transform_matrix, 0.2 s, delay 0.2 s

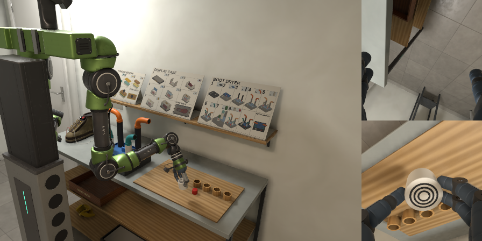R 400 -417 923, 22 -5 -97, 45 89 6, 39, tips 0 -27 143, 12 28 146, -12 29 146. L 230 477 927, 21 38 -90, -94 -18 -29, 126, tips 0 75 145, 12 -74 147, -12 -74 147. Base. Camera -609 -1021 1700, 80 50 -35, 54 -84 4
right matrix: -0.864 0.451 0.224 0.400 0.452 0.891 -0.050 -0.417 -0.222 0.058 -0.973 0.923; gripper: 0.039; thumb: 0.000 -0.027 0.143; index: 0.012 0.028 0.146; middle: -0.012 0.029 0.146
left matrix: 0.277 -0.938 0.208 0.230 -0.906 -0.182 0.383 0.477 -0.321 -0.294 -0.900 0.927; gripper: 0.126; thumb: 0.000 0.075 0.145; index: 0.012 -0.074 0.147; middle: -0.012 -0.074 0.147
base: 0.000 0.000 0.000

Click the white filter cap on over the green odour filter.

right matrix: -0.967 0.059 0.249 0.403 0.076 0.995 0.059 -0.272 -0.245 0.076 -0.967 0.948; gripper: 0.024; thumb: 0.000 0.010 0.126; index: 0.012 -0.005 0.133; middle: -0.012 -0.005 0.133
left matrix: 0.277 -0.938 0.208 0.230 -0.906 -0.182 0.382 0.477 -0.321 -0.295 -0.900 0.927
